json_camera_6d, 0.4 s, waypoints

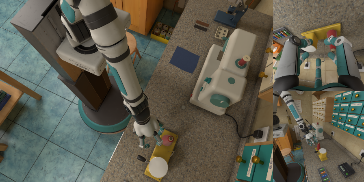R 67 206 808, 28 66 70, 94 -3 -34, 62, tips 0 -39 146, 38 -12 147, 23 32 147, -23 32 147, -37 -12 147. Camera 1013, 0 -33 -94
{"arm": {"position": [0.067, 0.206, 0.808], "rotation": [0.208, -0.753, 0.625, 0.938, -0.026, -0.345], "gripper": 0.062, "thumb": [0.000, -0.039, 0.146], "index": [0.038, -0.012, 0.147], "middle": [0.023, 0.032, 0.147], "ring": [-0.023, 0.032, 0.147], "little": [-0.037, -0.012, 0.147]}}

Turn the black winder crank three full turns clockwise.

{"arm": {"position": [-0.007, 0.247, 0.839], "rotation": [0.390, -0.857, 0.338, 0.706, 0.042, -0.707], "gripper": 0.063, "thumb": [0.000, -0.039, 0.146], "index": [0.038, -0.012, 0.147], "middle": [0.023, 0.032, 0.147], "ring": [-0.024, 0.032, 0.147], "little": [-0.038, -0.013, 0.147]}}
